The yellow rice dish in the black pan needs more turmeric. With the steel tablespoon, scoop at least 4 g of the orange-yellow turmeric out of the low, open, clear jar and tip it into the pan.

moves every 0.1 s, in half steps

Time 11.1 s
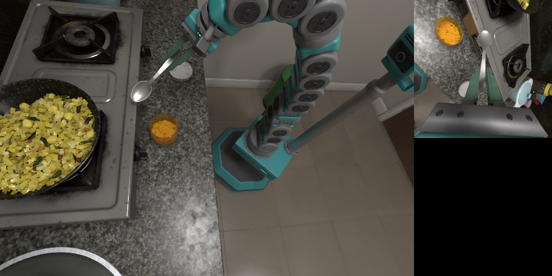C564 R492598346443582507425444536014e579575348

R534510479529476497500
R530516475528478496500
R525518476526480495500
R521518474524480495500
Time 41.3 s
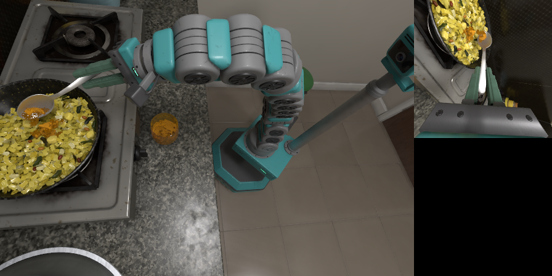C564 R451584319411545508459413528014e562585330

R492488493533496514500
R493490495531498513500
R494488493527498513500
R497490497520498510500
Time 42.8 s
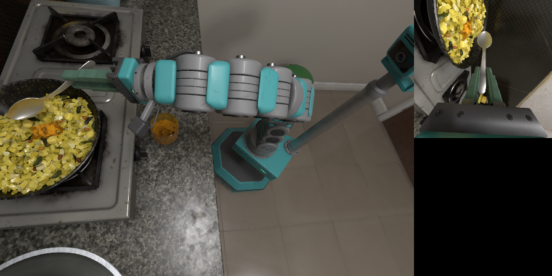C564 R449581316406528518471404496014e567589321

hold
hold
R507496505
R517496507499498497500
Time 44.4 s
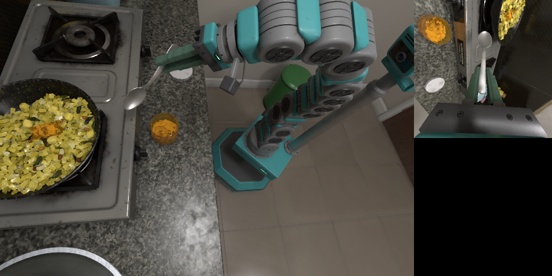C564 R490585332422561515438422492014e592576334

R532554522501500472500
R528558520502500473500
R523556518501498477500e492502503
R520550515500498478500e493502501
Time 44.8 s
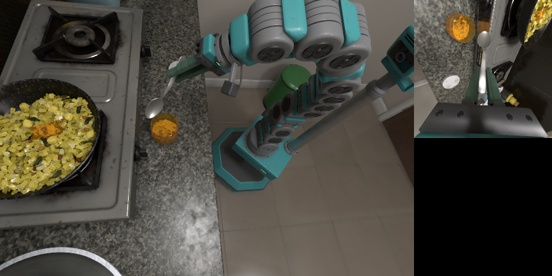C564 R496597337435574515424435491014e592576335

R516538513501500483500
R511530511501500487500
R508520507499500491500
R507512505500500494500
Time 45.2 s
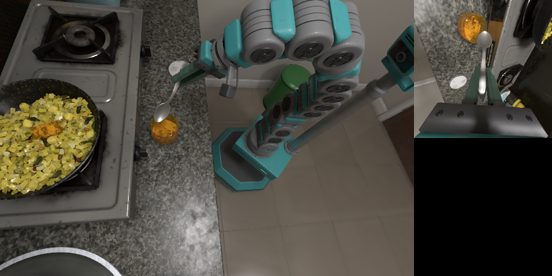C564 R498603338441580515419442490014e591576336

R503506503
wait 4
R499500502
hold
hold
R497504501501500498500
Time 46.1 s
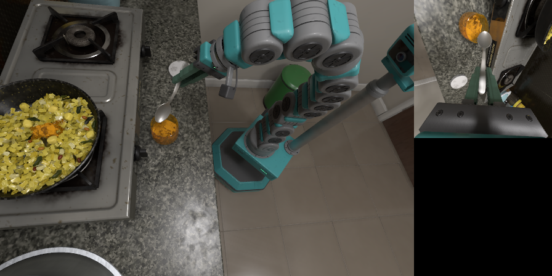C564 R498604338442580515419443490014e591577336

R496512500502500496500
R492522499504498495500
R491528496507498494500
R489530495507500492500
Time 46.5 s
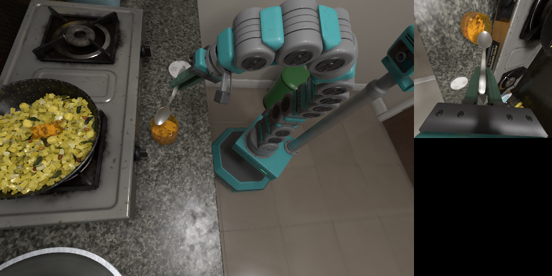C564 R497608338445581518417446488014e589578335

R487530495507500492500
R488526493507498494500
R492522494
R494518498501496498500
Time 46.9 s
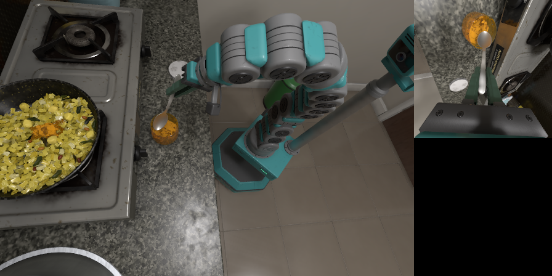C564 R494614336448583521415450485014e585579331

R496512500499492497500
R496508500496492498500
R496508500496492500500
R497508501496490500500
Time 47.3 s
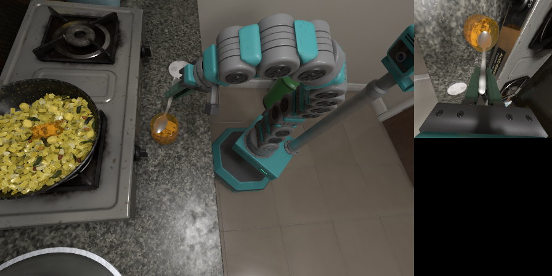C564 R493617336448584517415451480014e586579334

R499510502494490500500
R500510504492490499500
R500508504490490498500
R501506503489492495500
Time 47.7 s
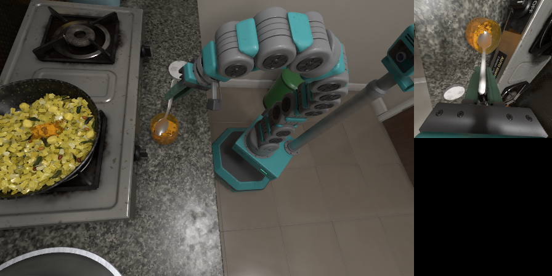C564 R493619336448585508416451477014e587578339

R502506501489492495500
R504506500490494494500
R507506499489496491500
R507506499488502487500
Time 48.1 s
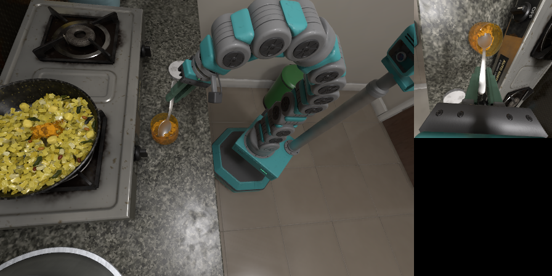C564 R494621336452588498415453477014e585578345

R508506497488506482500
R505508498485510479500
R504510502482514475500
R504506506479516478500
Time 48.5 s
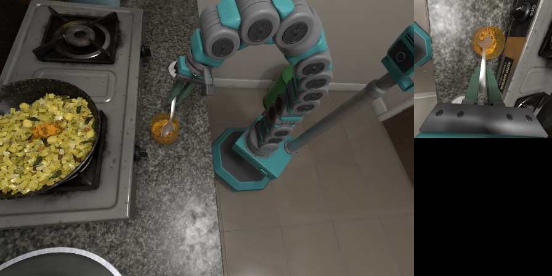C564 R495622336465593491407464488014e575578350

R503508510476518479500
R502506512473520482500
R505506513472520484500
R508504512470518488500
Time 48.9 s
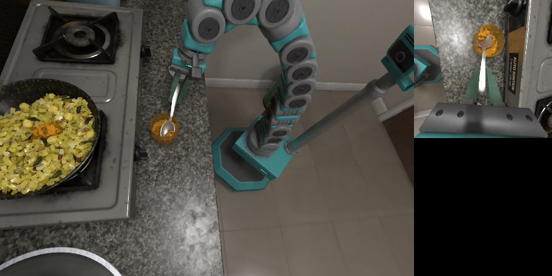C564 R496624338476594477403478508014e568579359

R511504511468516493500
R514504508469518496500
R517500507470520499500
R519498506470522499500
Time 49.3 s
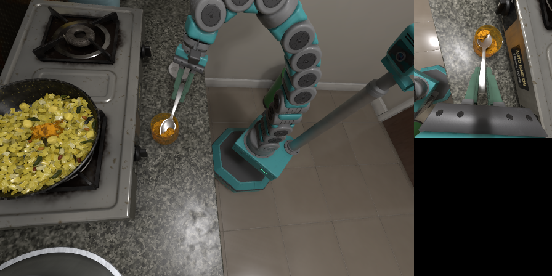C564 R499625340475587458405485526014e574580371

R520492504475524498500
R522488500477524499500
R519486497481524499500
R514492497486520498500
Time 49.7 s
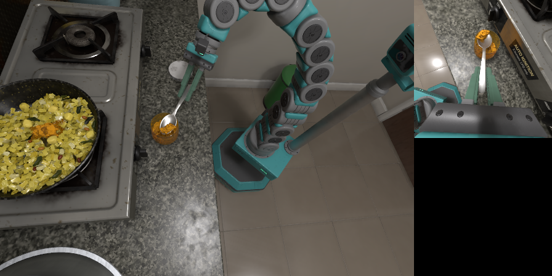C564 R503623340468579448411493545014e584581377

R509492499492512499500
R504496500496504498500
R501500498
R501502498500500500500
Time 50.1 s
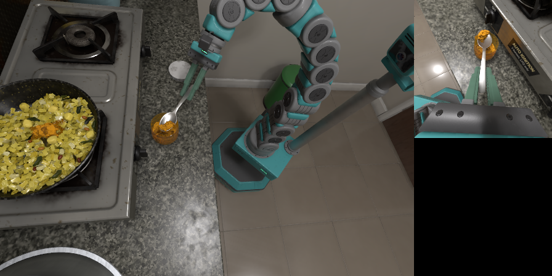C564 R504622340465577447414495550014e587581378

hold
hold
hold
R498500499
hold
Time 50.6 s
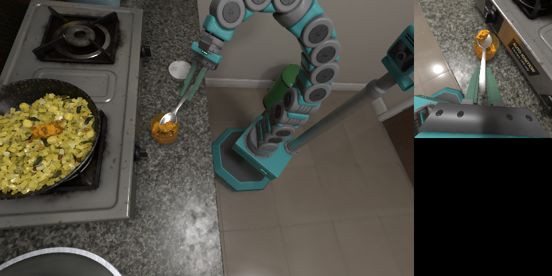C564 R504622340465577447414495550014e588581377

hold
R501500498
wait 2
R496494498499502502500
R493488497497504501500
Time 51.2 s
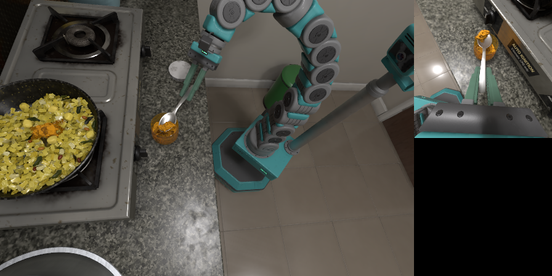C564 R504622340464577447414495551014e588581377

R489478495495504502500
R483470495494506504500
R477460493492510503500
R471450490490512504500
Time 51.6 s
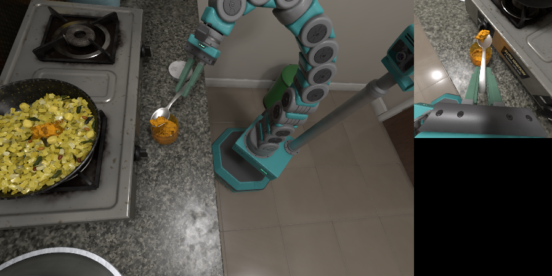C564 R499614338460574446417496556014e586580377

R465442486486512507500
R461438484486514507500
R456438482488516508500
R451446478493516508500
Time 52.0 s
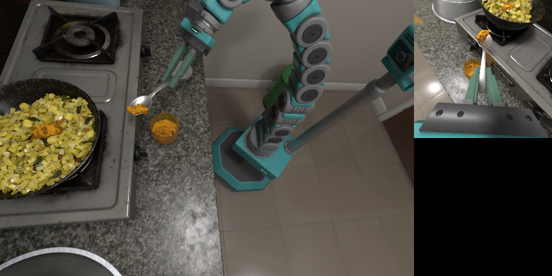C564 R491601335451567444424498565014e581578375

R443456475496516509500
R438460472500516511500
R433468468504516512500
R429476469508516512500
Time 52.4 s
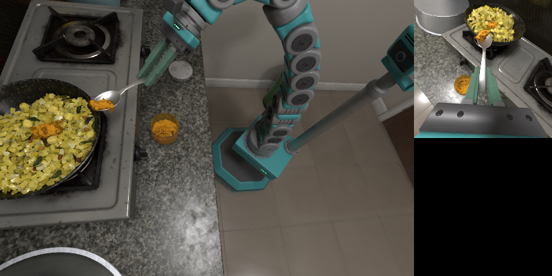C564 R477593328440564452432492573014e573578366

R430482469513514512500
R434486471514512512500
R441490476518510514500
R451488482522508515500
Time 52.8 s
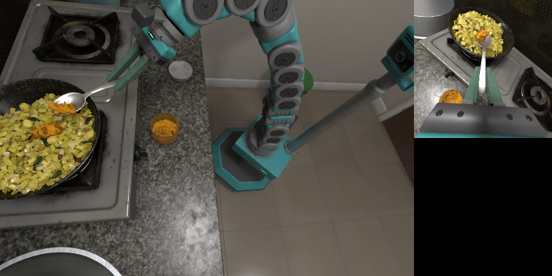C564 R463591322431564466440476576014e562580355

R465488486526504515500
R471490490528502516500
R479488498530500517500
R487488499533498515500
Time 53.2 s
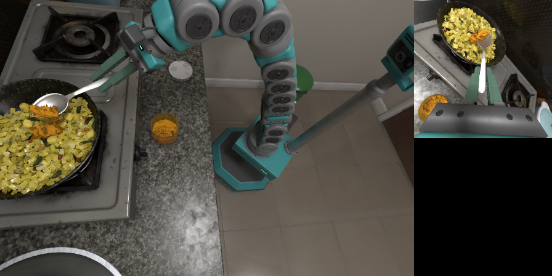C564 R457589320424561480445453569014e558582347

R488488502535498514500
R489488500535496514500
R488486497533496514500
R490484498533496515500
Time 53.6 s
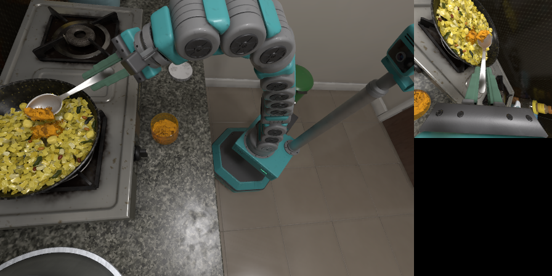C564 R454586320418557494449432552014e557583340

R490486498534496516500
R491486496534498516500
R491488496533498514500
R490490494533496514500
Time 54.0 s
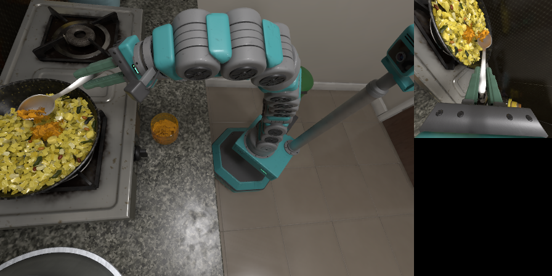C564 R452584318412547506457415531014e560585332

R491490496533496515500
R492488494533498515500
R496486494531498513500
R494492493528498511500
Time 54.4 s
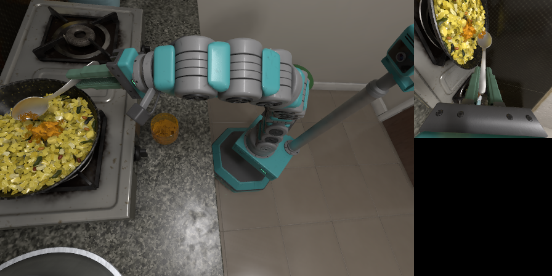C564 R450582317408535514465407508014e564588325

R495494496521498511500
R497494497516498509500
R499496497511498505500
R500498500507500503500
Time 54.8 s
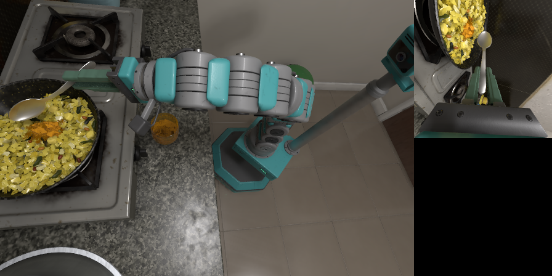C564 R449581316406529516470405497014e566589321

R499496502504500502500
hold
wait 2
R502498501
hold
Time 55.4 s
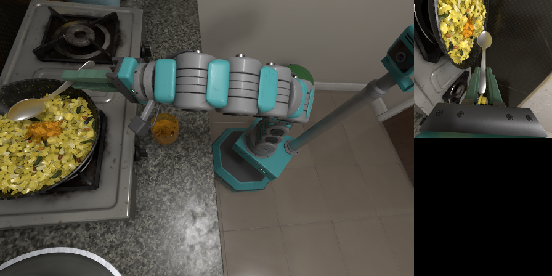C564 R449581316406528517471405496014e566590321

R503498503
R503496503
hold
hold
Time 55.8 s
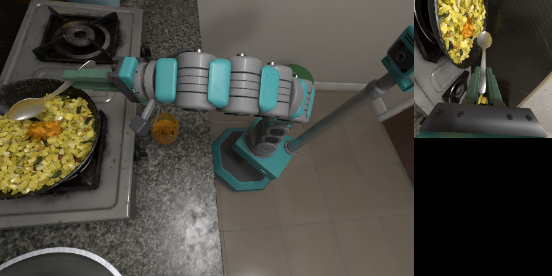C564 R449580316406528517471405496014e566589321

hold
R501500507496502500500
R500504511492502499500
R499506517487504499500
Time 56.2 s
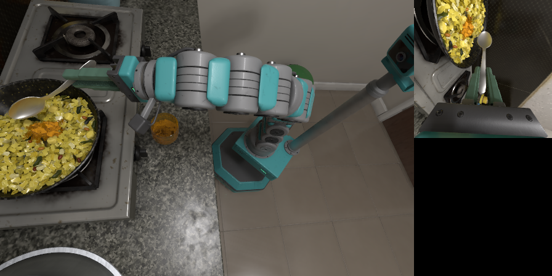C564 R449581317406529517470405499014e566589322

R499510523481508499500
R499512530476510496500
R499514534469512496500
R498518536467514495500
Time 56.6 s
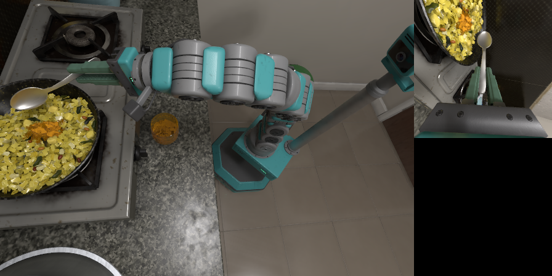C564 R448584323408534518469407518014e565588325

R497518538466514495500
R496516535465514496500
R496516535465514496500
R496516531467514495500
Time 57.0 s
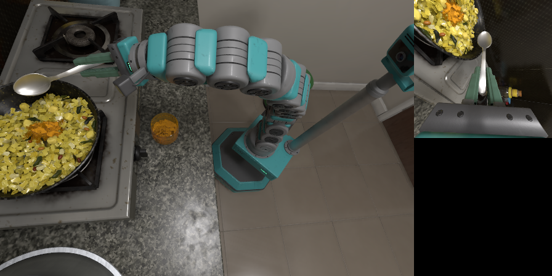C564 R447588330411542517469416545014e563587330

R496514531467514495500
R496514531465514496500
R498512532465514496500
R497510529467514497500
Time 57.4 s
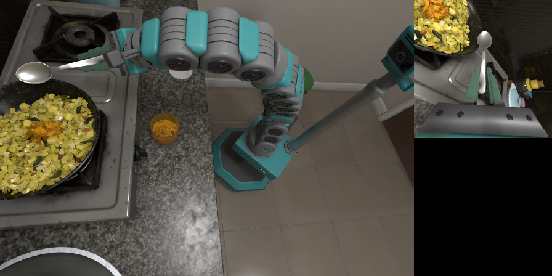C564 R446592337414550514472432568014e559586336

R498508527467514497500
R496512524466514495500
R494516521466512495500
R488522519466510493500
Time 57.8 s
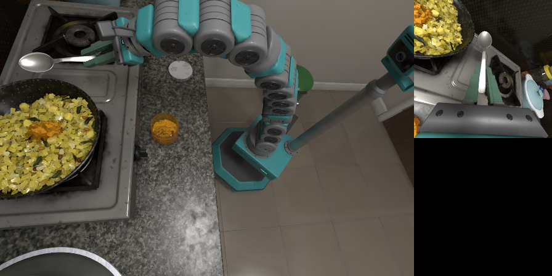C564 R445595342418556509478454586014e555585342

R487528516465508490500
R484536513466506488500
R485542511466504488500
R482546508468502489500
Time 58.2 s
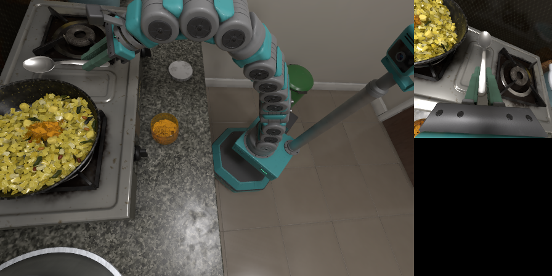C564 R441603345423564498480479596014e549587351

R482546506472502489500
R485542505479502489500
R488534502484500491500
R493528501490500494500
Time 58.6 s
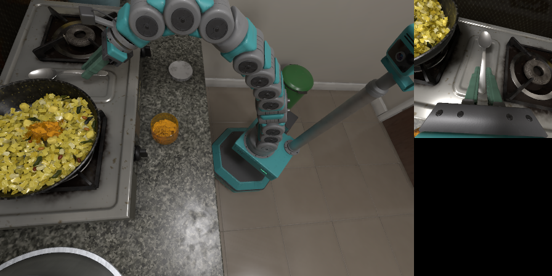C564 R437613346428569487480498598014e543589357

R496524500
R498518499499500497500
R499512497
R498508499
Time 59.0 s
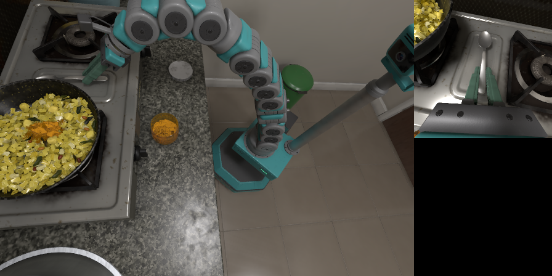C564 R436618345430570485480501598014e541591357

R502504501
hold
hold
hold
R502498501500500500530
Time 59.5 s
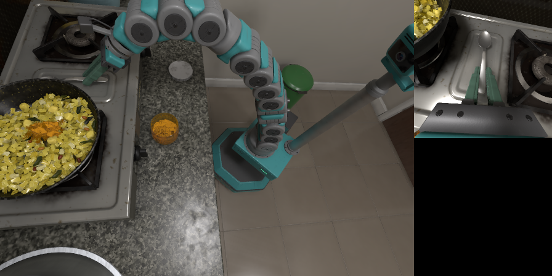C564 R436618345430570485480501598014e542591357

hold
hold
hold
hold
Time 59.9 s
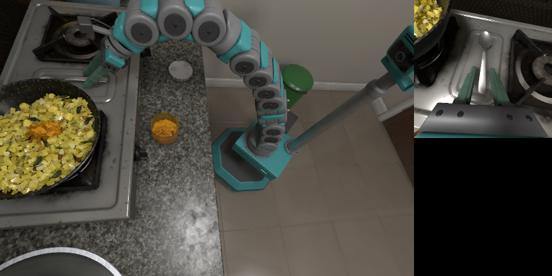C564 R436618345430570485480501598031e541591357

hold
hold
hold
R503496499500500500506
R504492500
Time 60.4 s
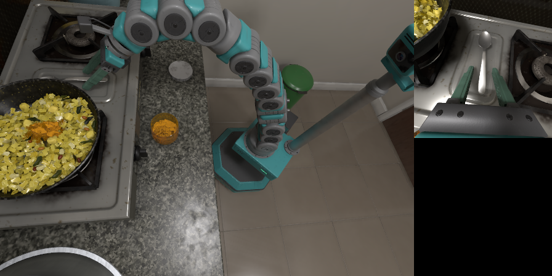C564 R436618345430570485480501598044e541591357

R508486501500500500517
R518476503
R528466505503500499526
R544456509504502500500
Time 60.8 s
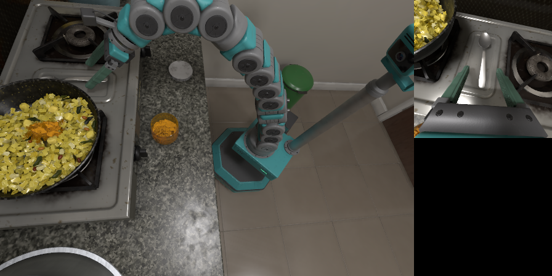C564 R440613346431571487480499598069e543589358

R559454513504502500515
R577456517506502496500
R584462517509504495500
R577468517508504497500
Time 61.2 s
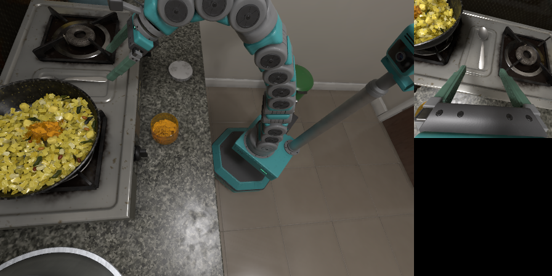C564 R456604350431572492483495598080e556583357

R567474515508502497500
R545486512506502496500
R527492507
R514496503
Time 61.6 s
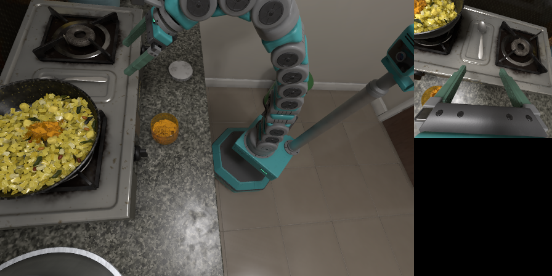C564 R465601352432573495484492598080e565579355

hold
hold
hold
hold
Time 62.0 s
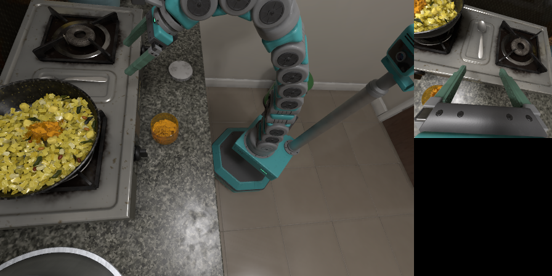C564 R465601352433574495484492598080e565579356

hold
hold
hold
hold
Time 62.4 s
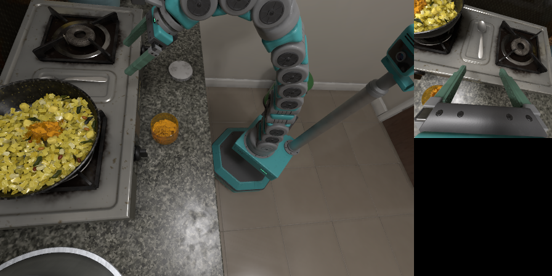C564 R465601352433574495484492598080e565579356

hold
hold
hold
hold
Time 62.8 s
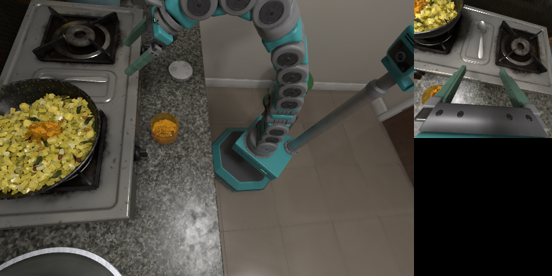C564 R465601352433574495484492598080e565579356

done
